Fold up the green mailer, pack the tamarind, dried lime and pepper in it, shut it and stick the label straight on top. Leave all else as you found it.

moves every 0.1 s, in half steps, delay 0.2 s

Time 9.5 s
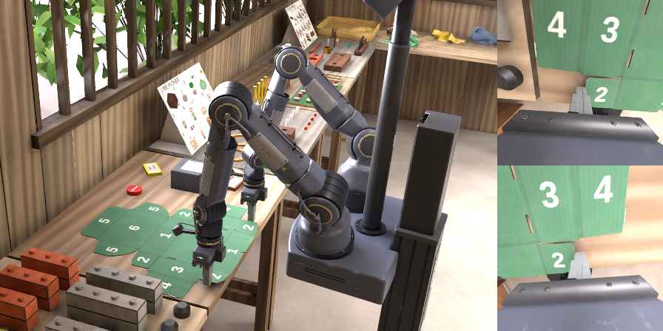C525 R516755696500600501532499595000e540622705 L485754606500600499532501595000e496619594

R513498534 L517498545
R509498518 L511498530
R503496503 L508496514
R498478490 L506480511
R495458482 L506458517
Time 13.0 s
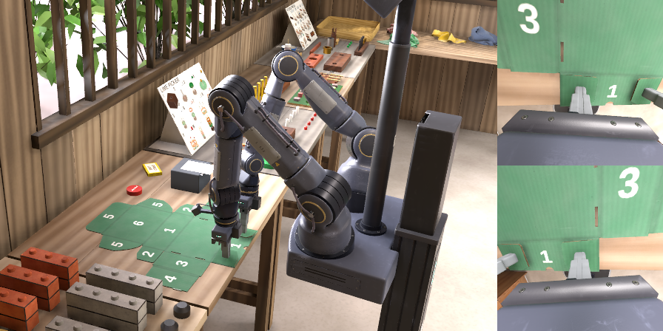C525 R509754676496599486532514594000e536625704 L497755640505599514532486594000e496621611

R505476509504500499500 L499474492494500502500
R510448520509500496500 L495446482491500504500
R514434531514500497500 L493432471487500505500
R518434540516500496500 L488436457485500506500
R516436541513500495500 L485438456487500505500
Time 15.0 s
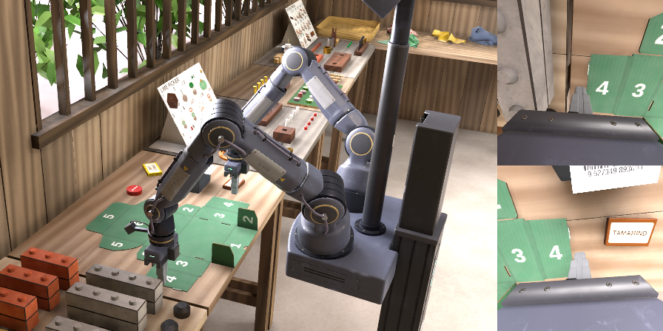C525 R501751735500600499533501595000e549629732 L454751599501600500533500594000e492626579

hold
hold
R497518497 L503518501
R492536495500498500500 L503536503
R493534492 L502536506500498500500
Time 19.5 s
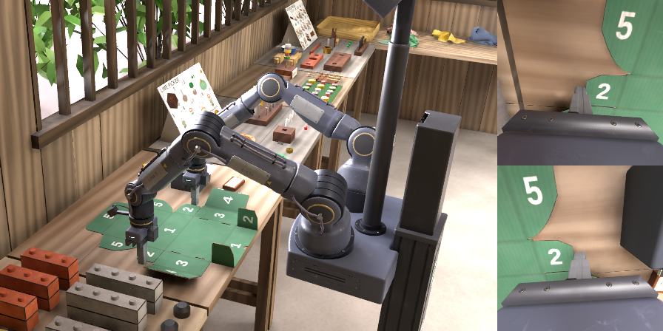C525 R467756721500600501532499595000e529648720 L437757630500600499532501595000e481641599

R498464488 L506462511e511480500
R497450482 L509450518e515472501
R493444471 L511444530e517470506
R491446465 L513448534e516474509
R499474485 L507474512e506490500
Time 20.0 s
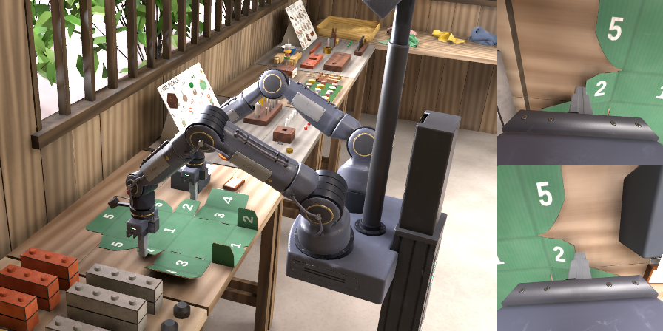C525 R466748718500600501532499595000e530643718 L437748632500600499532501595000e484635599

R509510518 L495508482e493508488
R513530534 L490530468502500499500e486522486
R511536530 L491538471
R507538512 L499538485
R504534499 L503532501
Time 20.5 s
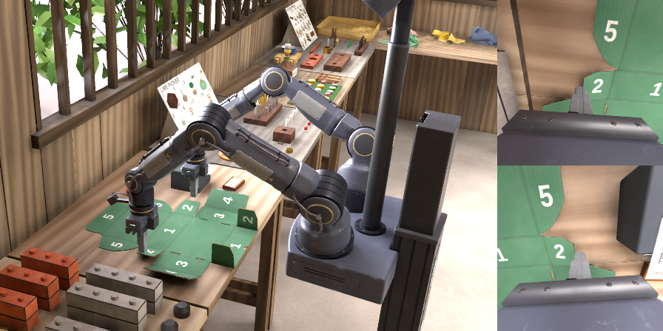C525 R467751721500600500532500595000e531644720 L436751629500600500532500595000e483637598

R497516486 L508516514
R494494479 L508494521
R494472472 L512472525
R492460467 L513458534
R487456456 L517454545
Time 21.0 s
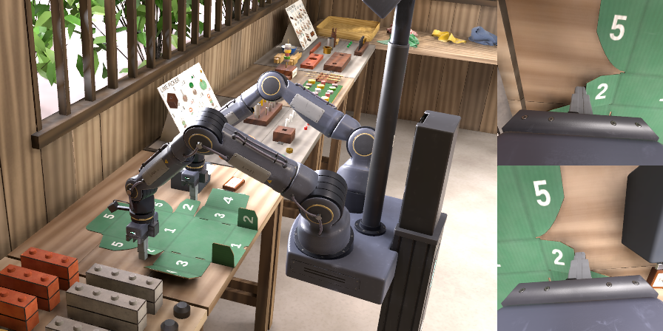C525 R467752719500600501532499595000e529645719 L437752632500600499532500595000e483637600

R484458446 L520458552
R483468438 L523468560
R484480440e489502476 L522480558502500499500
R482494441494500502500e488512485 L522494558506500498500
R482510443489500504500e486522492 L522510558512500498500
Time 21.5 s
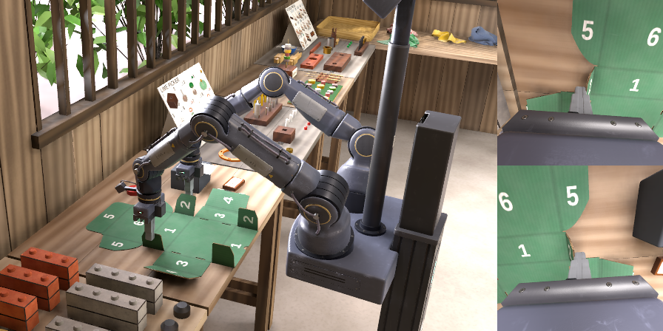C525 R462743706500600500532500595000e528641712 L441743645500600500532500595000e486632606

R485530448485500506500e485532499 L520530552516500496500
R488544457483500506500e484538504 L516542543515500494500
R491552471487500505500e485542506 L511550530513500495500
R497546486493500503500 L506546515509500496500
R500530496496500501500 L504532505
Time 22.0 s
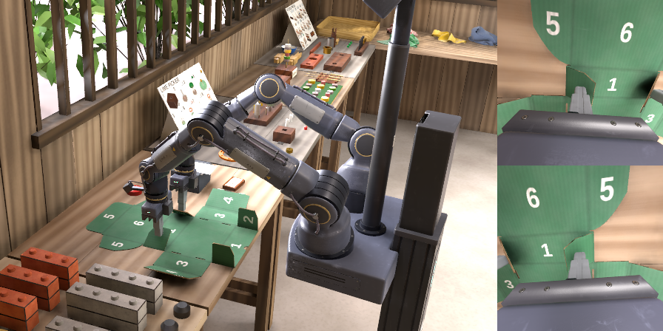C525 R458751694496599489532512594000e525649711 L446751657504599511532488594000e483639608

R502514499 L502516499
R502506499
hold
hold
hold
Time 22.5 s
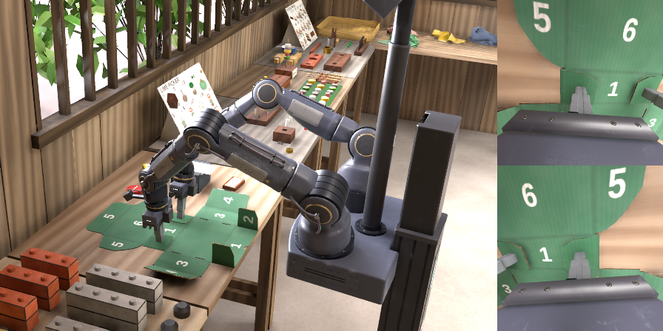C525 R458754693495599487532514594000e524651712 L446755658505599514532485594000e481642608

hold
R503502501 L501498497498500501500
R505478509504500499500 L501474491494500502500
R509448518509500496500 L497446480491500504500
R513430529514500497500 L492430469487500505500
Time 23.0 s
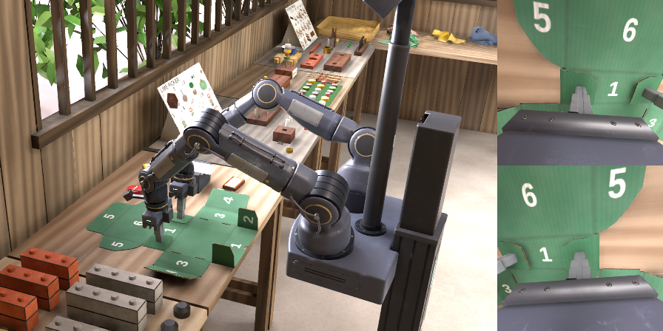C525 R458754694496599488532513594000e524651712 L446753657505599512532487594000e482641608

R517432539516500496500 L489434459485500506500
R516436543513500495500 L486438458487500505500
R514442537509500496500 L488442464491500504500
R509462524506500498500 L495462476494500502500
L501484491
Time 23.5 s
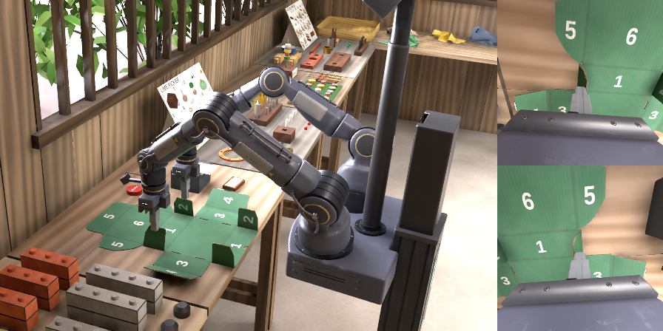C525 R461737703499600499532501595000e529639711 L442737648500600502532498595000e489629606

hold
hold
hold
hold
R504498499
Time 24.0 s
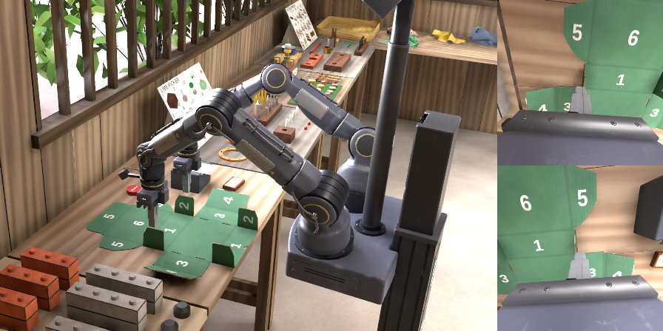C525 R462735704500600500532500595000e530638711 L442735647500600501532499595000e489628605

hold
hold
hold
R535494485504500509534 L501498502496500491534
R570488469507500519500 L500498504494500483500
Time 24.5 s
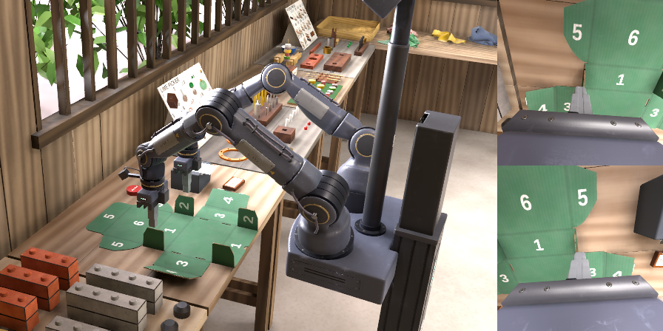C525 R462735704500600500532500595000e530638711 L442735647500600501532499595000e489628605

R586482463509500522500 L498498505493500481500
R587484465509500522500 L496498506493500481500
R587488465507500523500 L496498506492500479500
R591492463507500523500 L497498508492500479500
R590498466508500521500 L496498506492500479500
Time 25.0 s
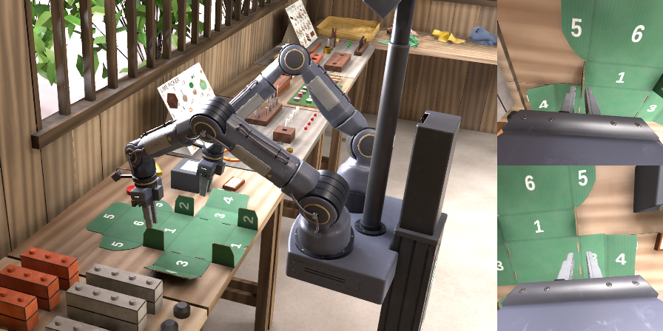C525 R482732695481598507532500595034e545617704 L441735648517598494532500595032e484637610

R588502467508500521500 L496498506495500481500
R583506471507500519500 L498498505495500481500
R581508471506500517500 L498496505494500483500
R583510471506500517500 L496498506494500483500
R583508471507500519500e554548293 L495498504494500483500
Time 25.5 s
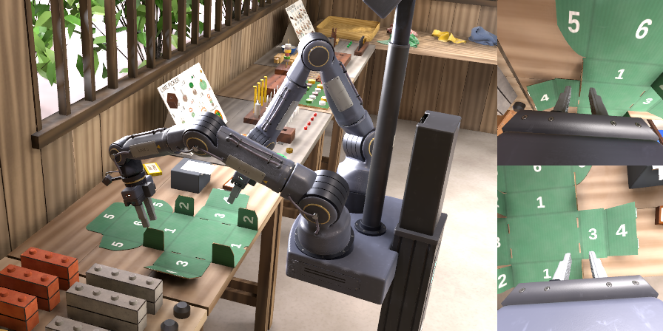C525 R504733687463592512532500595034e556607672 L440734649534593489532500595034e480650616

R561518479506500517500e537568328 L497512503494500485500
R527536492e495576393 L501534502
R504546500 L503556501
R500542500 L501564502
R502528499 L502552499
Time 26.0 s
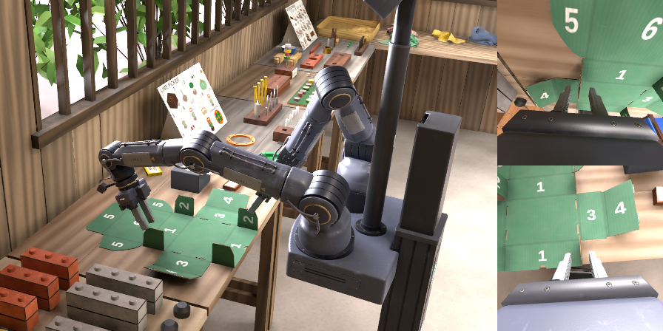C525 R516740683454587516532499595034e560623635 L439741650543589485532500595034e478664621

R504520499 L502532499
R502512499 L502514499
hold
R503500501
hold
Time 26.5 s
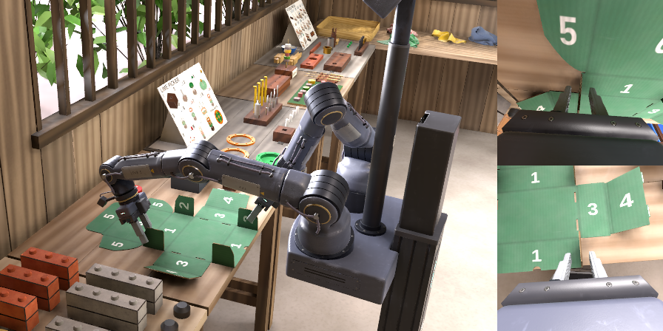C525 R516745683454588516532499595034e557629632 L438749650543589485532500595034e477670622

hold
hold
R502500499500500500466 L503498501500500500466
hold
hold
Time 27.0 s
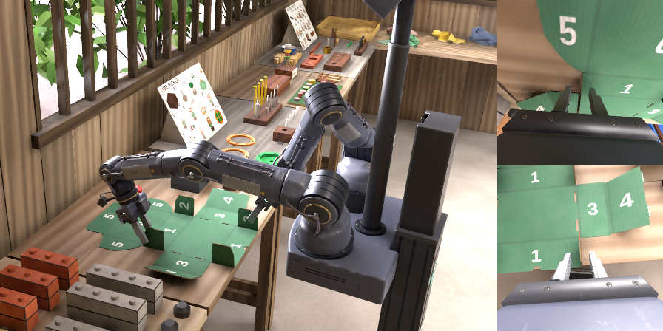C525 R516745683454588516532500595034e557629632 L438749650543589485532500595034e477670622

R503498501
hold
hold
hold
hold
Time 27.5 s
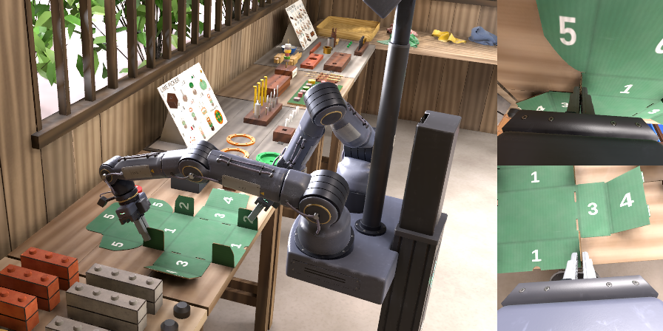C525 R516745683455588516532499595002e557629632 L438749650543589485532500595003e477670622

R500498500499500496500 L504496499501500504500
R498496501493500481500 L506492498504500511500
R494492500487500466500 L508490499505500519500
R489490504486500464500 L508488499506500521500
R482488509489500470500 L508488499508500521500
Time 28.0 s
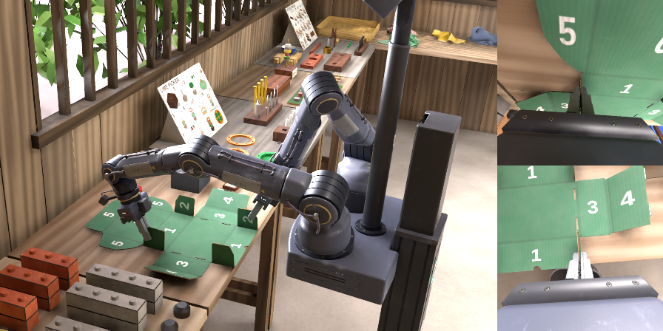C525 R515744683469594512532499595003e553618650 L439748650534593488532501595003e478661619

R480488510489500476500 L510490498509500518500
R480488510489502476500 L512490498507502519500e511450472
R478486509487502466500e485536645 L516486496510502526500
R472486506484502457500e475552614 L520484497513502534500
R470492505482502460500e468558579 L522484496514502537500
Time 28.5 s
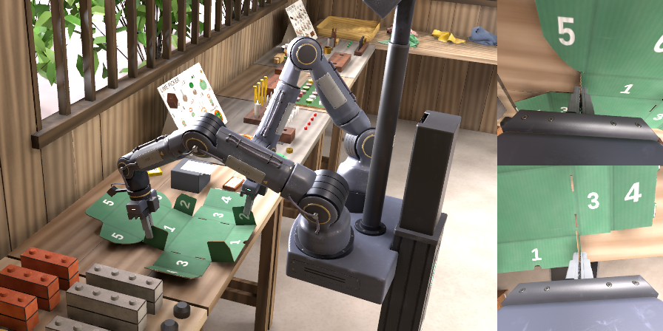C525 R511741685493600505532498595002e547614703 L440746649516599494531501595003e482643612

R466498506485502472500e467554547 L524484495514502537500
R462504508491502486500e472540523 L526486494514502537500
R460510507 L528490496512504538500
R458518507 L531494497512504538500
R458524507 L532496499514504536500
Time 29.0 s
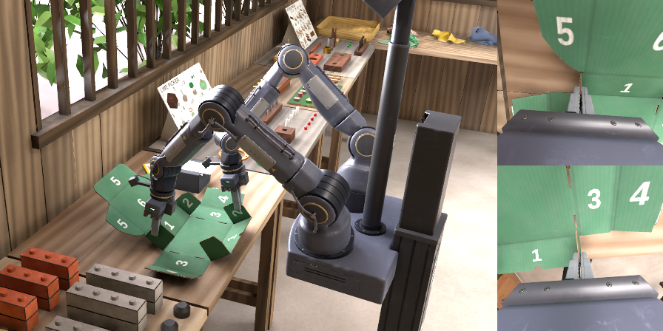C525 R503740688519598495531498595003e540625715 L445742647478597506531501595003e493624610

R460530509 L532500499512504532500
R464534507 L532502499512502532500
R472534504 L530502499510502532500
R479534502 L528502500510504532500
R485530499 L523504500510504532500
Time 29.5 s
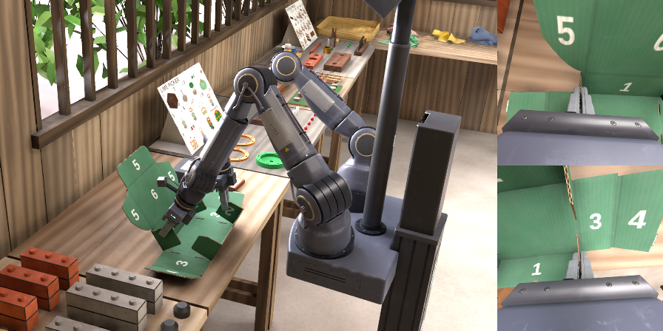C525 R494744691518598495531500595003e536631715 L450741645448584517530500595003e516622644

R490524497 L518502497510504531500
R496518495 L513502499505504519500
hold
R502510493501502502500 L501500504501502502500
hold
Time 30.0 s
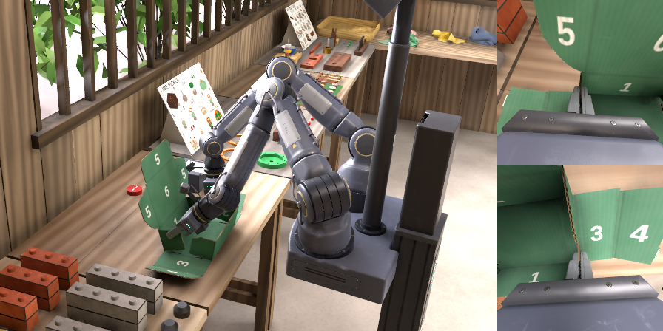C525 R491747692517598495532500595003e534634715 L454741644432570522531500595003e527637663

hold
hold
Le482484481
Le460466457
Le448458443
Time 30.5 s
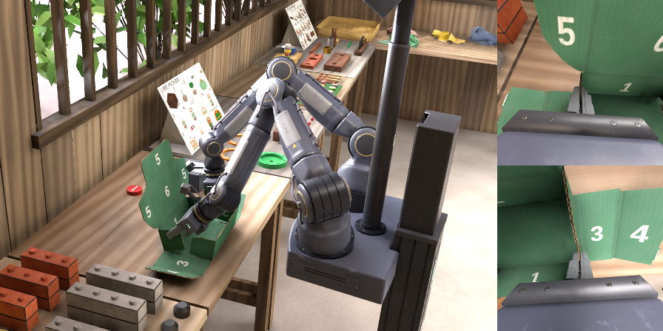C525 R491747692517598495532500595002e534634715 L454741645432569522531500595003e526636662

Le446460437
Le447464433
Le448470432
Le450476429
Le451482429
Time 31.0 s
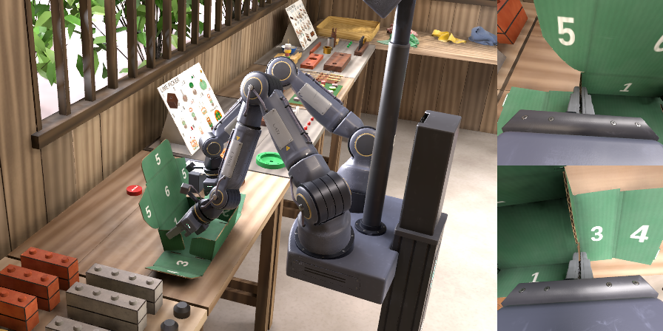C525 R491747692517598495531500595002e534634715 L454741645432569522531500595003e514626646

Le462488446
hold
hold
hold
R497516497 L506500500504498509500
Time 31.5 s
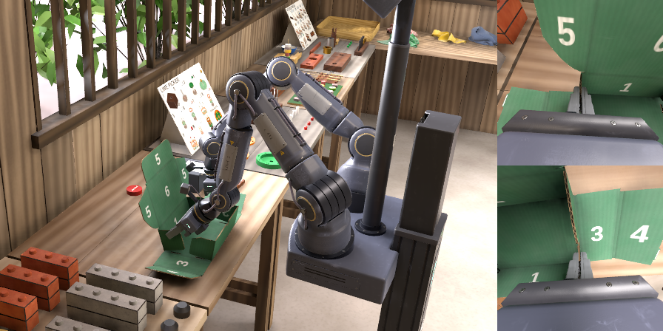C525 R491747692517598495531500595002e534634715 L454741645432570522531500595003e507623635

R494522500 L512502498505494519500
R492522501 L514506497507496525500
R496518500 L514506497508498527500
R499514498 L514504497507500525500
L514504497507502523500
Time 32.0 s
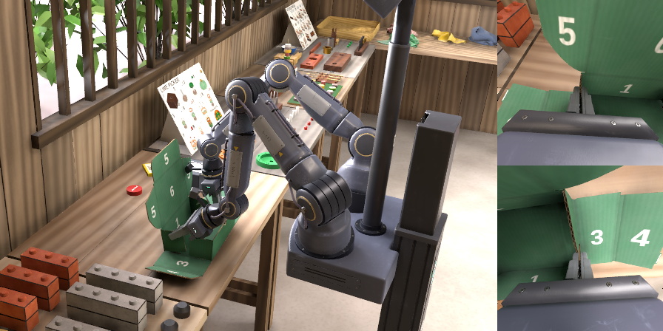C525 R489748693518598494532500595003e532637716 L456742644421557523528500596003e505632644

L510504498506502521500
L508504499505502518500
L506502498504500511500
hold
hold
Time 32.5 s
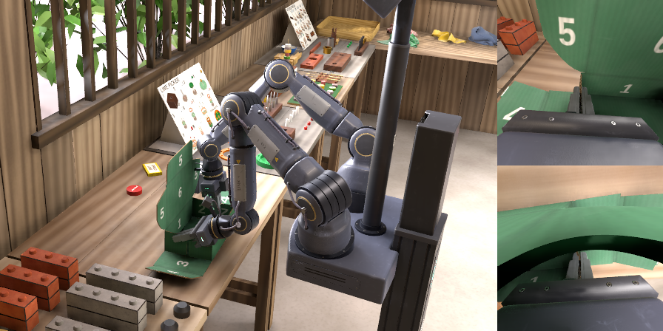C525 R489749693517598494532500595002e532636715 L458743643414544525528500596003e503642650

hold
R503510497501500502510
R503510497501500502506
hold
hold
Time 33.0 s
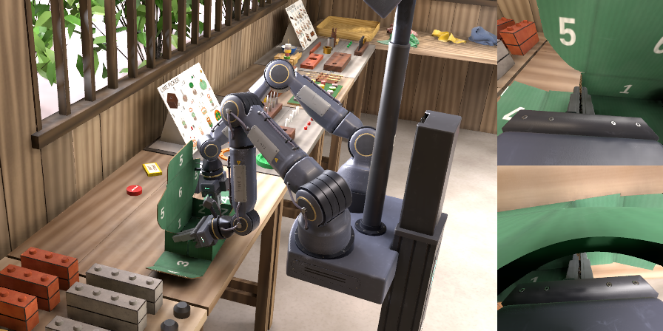C525 R489749693517598494532500595002e532637715 L458743643413543525528500596002e503642650

hold
hold
R501480497
R501446497
R501422497
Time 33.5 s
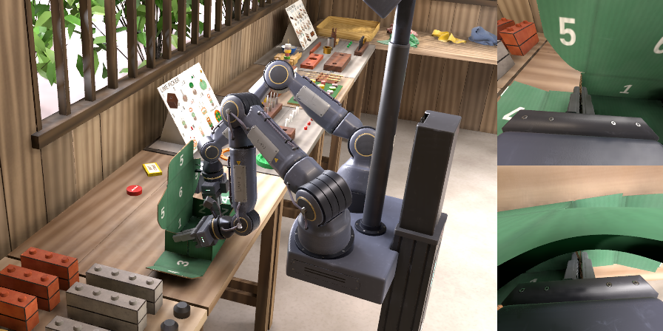C525 R489749693516598495532500595007e532636715 L458742643413543525528500596002e503642650

R502422499
R504438522499500503500
R509458563495500508500
R513476596492498512500
R513488608492498514500
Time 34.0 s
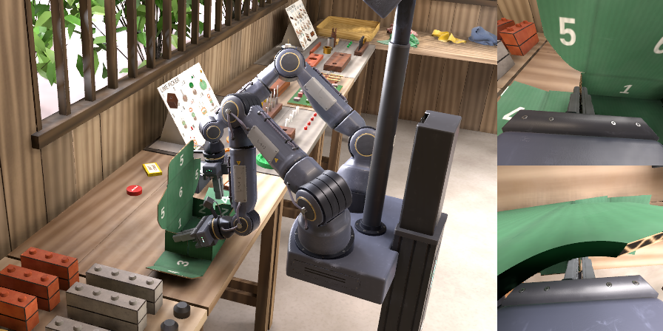C525 R490732698513599493532502595007e542626719 L458742643413543526528500596002e503642650

R513498606493498515500
R514508604493498515500 L502504499
R514518604493498515500e545522566
R514520604493498515500
R510540584494500513500
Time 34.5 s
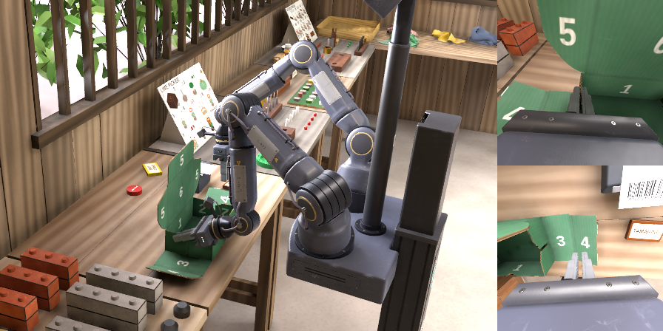C525 R493733726500599486529513595007e555626735 L458742643413543526528500596002e503642650

R505572541
R501590504498500501500
R497574486498500501500
R494534472494500502500
R489490455489500504500
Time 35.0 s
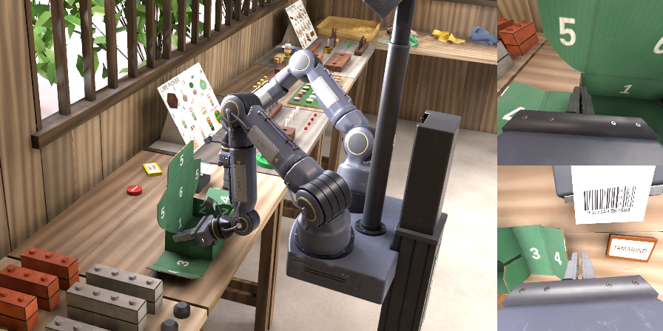C525 R494749736495598482528518594007e554638744 L458742643414543526528500596002e503642650

R485464444485500506500
R486460446483500506500 L502504499
R486470446482500505500
R486478447482500505500
R489496453479500506500
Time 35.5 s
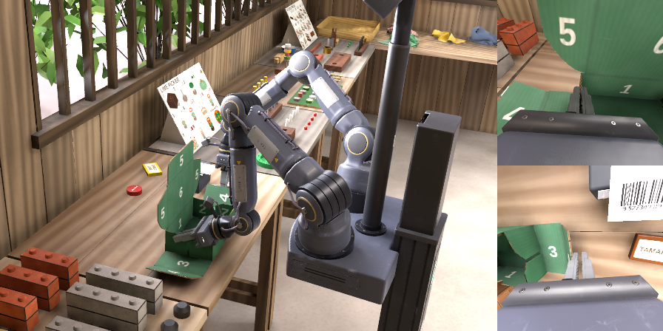C525 R490743723491594469527533591006e555637745 L459743643413543525528500596002e503642650

R491516465471500509500
R497524480473500508500
hold
R500504496496500501500
hold
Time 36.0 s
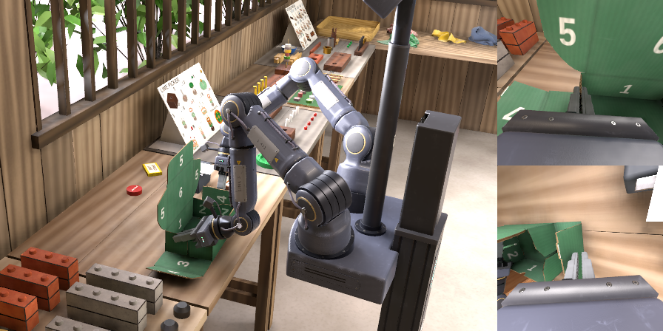C525 R489746717486587452525550583006e557645751 L459743643414543525528500596002e503642650

hold
R499500498500500500540 L501502497506500504500
R499500498499500503540 L500502496510500503500
R495504493493504509540 L500504494511500502500
R493508488485508516540 L500504494513502501500
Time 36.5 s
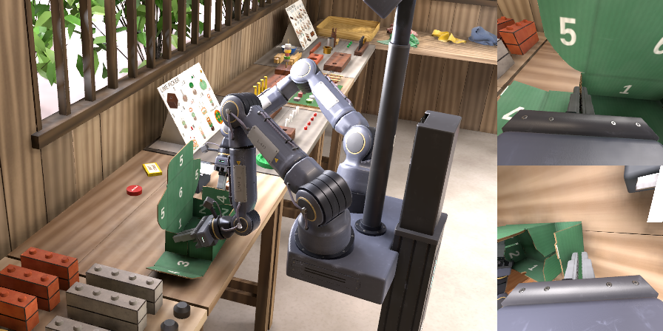C525 R488746717485586452525550583006e558646752 L459743643414543526528498596003e502642649

R492510484480510520540
R488510481479512523533
R485506478478512521500
R484500476478512521500
R484496476482514520500
